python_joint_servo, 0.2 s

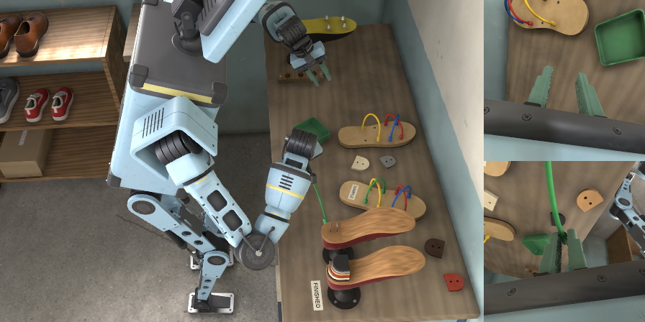R joints 54 35 -38 129 -114 99 128, 374 -117 145, 4 41 -91, -88 -42 -23, 10. L joints 76 52 -55 130 -126 89 -25, 469 198 199, 47 -15 -87, -88 -1 -48, 33. Torso joints 451. Base. Camera 261 -1198 1440, -4 65 -76, 100 -2 -7
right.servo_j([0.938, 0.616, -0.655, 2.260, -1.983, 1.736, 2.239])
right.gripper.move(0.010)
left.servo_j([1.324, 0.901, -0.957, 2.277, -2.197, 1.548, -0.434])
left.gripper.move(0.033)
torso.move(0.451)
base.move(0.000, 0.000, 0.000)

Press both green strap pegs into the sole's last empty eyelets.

right.servo_j([1.040, 0.560, -0.740, 2.217, -2.011, 1.744, 2.026])
right.gripper.move(0.000)
left.servo_j([1.323, 0.901, -0.957, 2.277, -2.198, 1.546, -0.435])
